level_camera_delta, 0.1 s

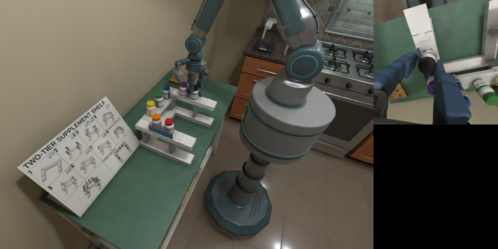R 53 617 847, 0 100 1, -82 0 -58, 42. Base. Camera 844, 3 72 69, 100 -4 0

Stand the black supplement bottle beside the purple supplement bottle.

R500501500500500500505 B500500500
